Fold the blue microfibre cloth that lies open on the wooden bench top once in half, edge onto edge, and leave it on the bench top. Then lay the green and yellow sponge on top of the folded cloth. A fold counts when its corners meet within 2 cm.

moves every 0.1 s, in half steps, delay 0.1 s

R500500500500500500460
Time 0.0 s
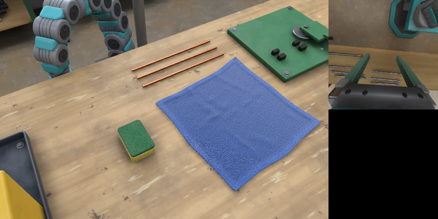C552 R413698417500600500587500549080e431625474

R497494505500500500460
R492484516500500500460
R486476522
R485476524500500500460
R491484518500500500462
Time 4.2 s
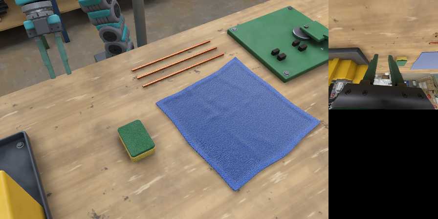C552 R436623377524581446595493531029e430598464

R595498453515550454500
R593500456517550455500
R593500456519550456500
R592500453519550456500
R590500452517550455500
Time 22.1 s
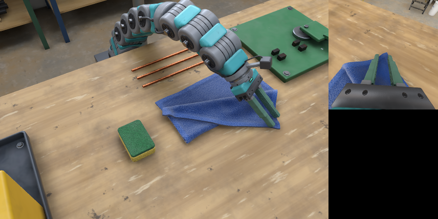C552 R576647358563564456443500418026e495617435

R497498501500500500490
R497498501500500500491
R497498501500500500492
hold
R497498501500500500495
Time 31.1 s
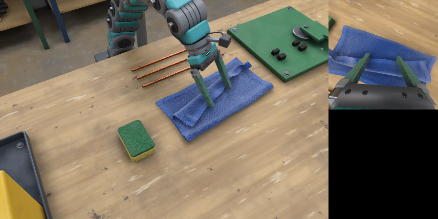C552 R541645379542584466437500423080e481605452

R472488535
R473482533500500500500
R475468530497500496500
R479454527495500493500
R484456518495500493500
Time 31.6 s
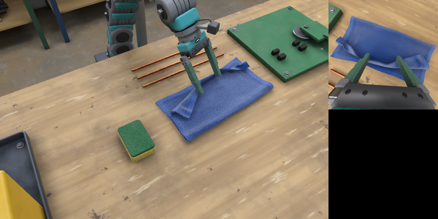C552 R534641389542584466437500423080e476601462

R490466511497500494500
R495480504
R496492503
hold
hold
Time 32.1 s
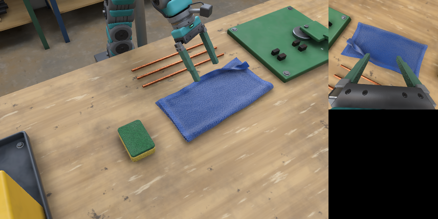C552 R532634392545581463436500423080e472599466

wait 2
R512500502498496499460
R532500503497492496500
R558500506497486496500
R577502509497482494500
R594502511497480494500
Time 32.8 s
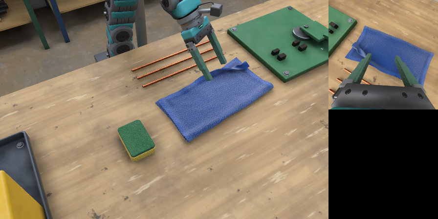C552 R542634393549580466443500418066e475600464

R599500513496478491500
R600504512496478491500
R589514511498480495500
R558530506501486503500
R527540501503494508500
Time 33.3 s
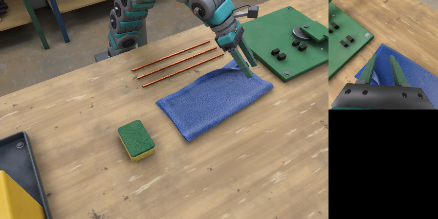C552 R567637395558577474459500409040e487605455

R508536497503498508500
R497528501503498506500
R489514512503498506500
R481502524503500506500
R477496531503500506500
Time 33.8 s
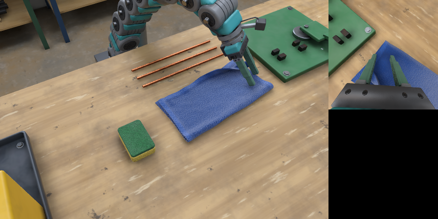C552 R569645397552582478461500408040e492608452

R475494534502498505500
R473496533502496505500
R472496535
R475490534502498501500
R475480534
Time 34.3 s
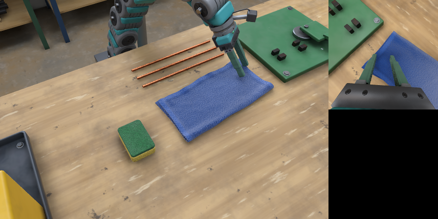C552 R562644406550584480463500407040e488605460

R480466526500498496500
R485456519497498492500
R489456512496498491500
R493466510497498494500
R495480504
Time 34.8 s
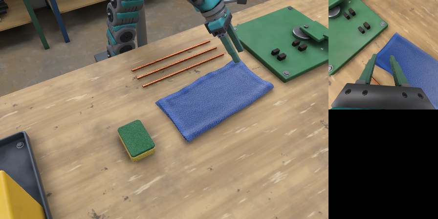C552 R558635411555581479464500407040e482601466

hold
hold
hold
R483498489499504497540
R466498475499510497500
R444496457498514499500
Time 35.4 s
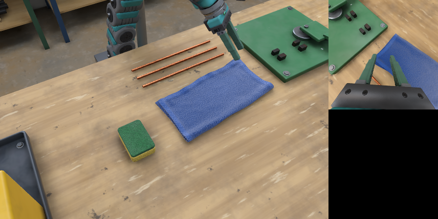C552 R557634411555580478464500407040e480601466

R429498442498518499500
R414500428497522496500
R405500423497526496500
R401498421496526498500
R401496421496526498500
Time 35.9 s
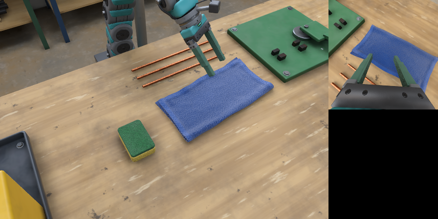C552 R537634394552579467447500415068e471600465

R402498419496526498500
R402498419495528497500
R401498421495528497500
R400496420497526496500
R400498420497526496500
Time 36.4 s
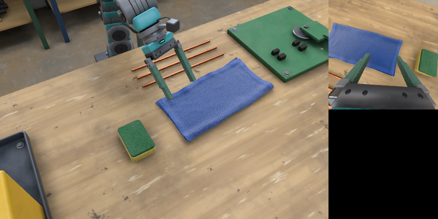C552 R511633373545576453428499430080e461600460

R403500422496526498500
R410498430496524498500
R422496439496522498500
R442498456496516498500
R463500472498510499500
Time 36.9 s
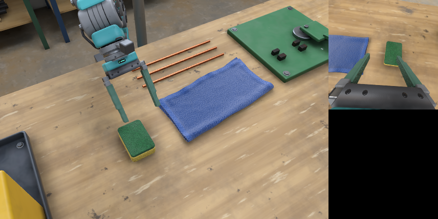C552 R486633353535574443415500448080e452602449

R482500486
R495500497497502501500
R499498502
hold
R501500498
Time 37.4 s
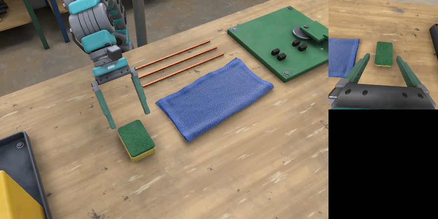C552 R481633349533573440412500452080e451603448

R506506489502500501500
R509514478505500503500
R513524471507500504500
R516528470505500503500
R515534472
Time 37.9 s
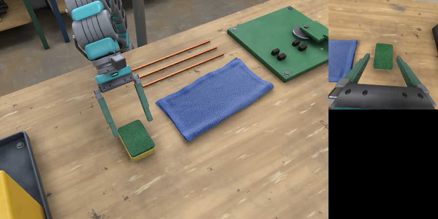C552 R483636345531576443412500452080e453605441

R512536477
R508532484
R506524488
R504510493
hold
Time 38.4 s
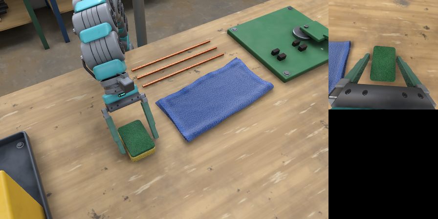C552 R487646338531577444412500452080e456608436

hold
hold
R499500502500500500474
hold
hold
hold
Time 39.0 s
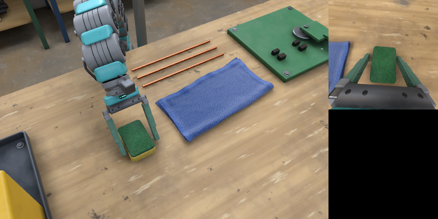C552 R487646338531576443412500452078e456608436

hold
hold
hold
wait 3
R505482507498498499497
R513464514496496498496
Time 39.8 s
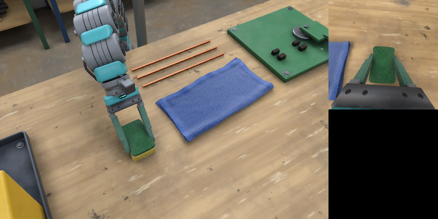C552 R487646338531576443412500452055e456608436

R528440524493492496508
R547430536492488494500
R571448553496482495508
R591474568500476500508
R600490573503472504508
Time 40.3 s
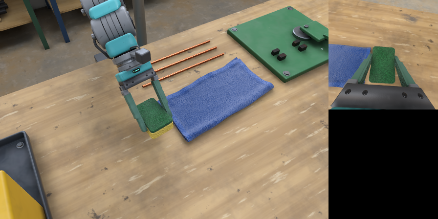C552 R500632348540573444419500442062e458605441

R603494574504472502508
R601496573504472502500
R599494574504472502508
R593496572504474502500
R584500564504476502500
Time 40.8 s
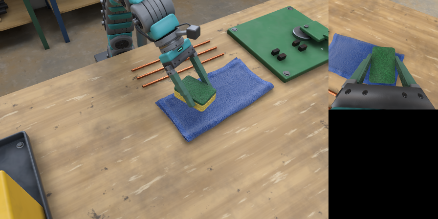C552 R528631368550575457436499423064e468603447

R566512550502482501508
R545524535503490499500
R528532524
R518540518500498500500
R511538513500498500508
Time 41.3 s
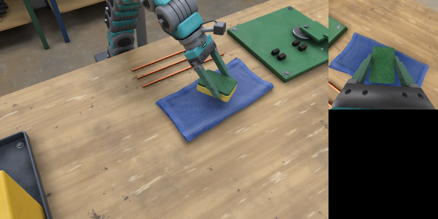C552 R543638378554577465445501416061e475604451

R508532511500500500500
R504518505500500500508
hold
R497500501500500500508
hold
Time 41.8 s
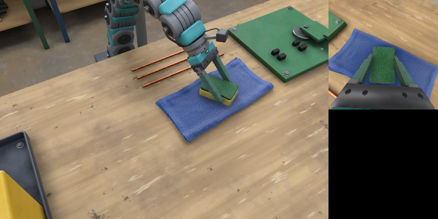C552 R545643380554577465446500416057e476604455

R496498503500500500523
hold
hold
hold
hold
hold
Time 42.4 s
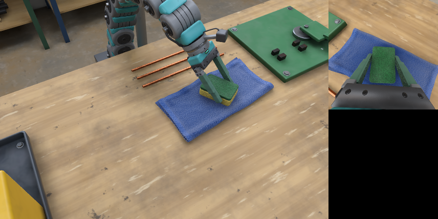C552 R545643380554577465446500416070e476604455

hold
hold
R496496500
R491486504
R483474511
R473458517
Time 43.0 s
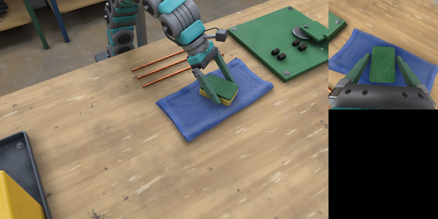C552 R545643380554577465446500416080e476604455

R465446520499500497500
R460438524497500494500
R457434527495500493500
R457432527494500490500
R461440523494500490500
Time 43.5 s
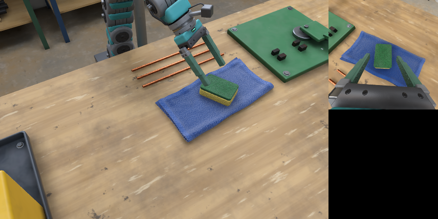C552 R536628387557574463445500416080e468600461

R468456517496500491500
R478470511497500494500
R489484508
hold
hold
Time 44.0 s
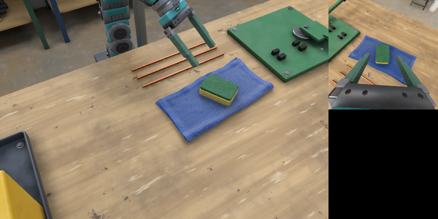C552 R529618391561568460445500416080e461597466

hold
hold
hold
hold
hold
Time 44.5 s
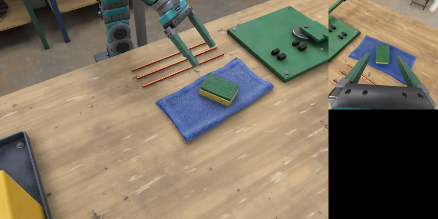C552 R529618391561568460445500416080e461597466

hold
hold
hold
hold
hold
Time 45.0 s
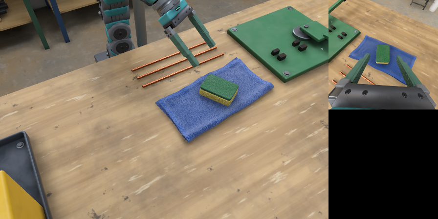C552 R529618391561568460445500416080e461597466

done
